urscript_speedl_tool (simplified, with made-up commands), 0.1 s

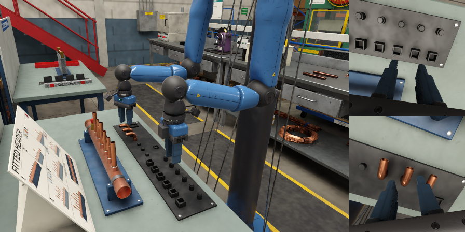R -214 473 1073, 0 100 -1, -84 1 54, 34. L 6 426 692, 0 100 0, 47 0 -88, 32. Base. Camera 555, 1 38 92, 100 -2 0

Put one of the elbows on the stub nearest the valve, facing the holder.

right: speedl(in_tool([-0.084, 0.122, 0.050, -0.01, 0.02, 1.42]), a=5)
right: rq_move(162)
left: speedl(in_tool([0.000, 0.000, 0.000, 0.00, 0.00, 0.00]), a=5)
left: rq_move(168)
set_base([0.000, 0.000, 0.00])
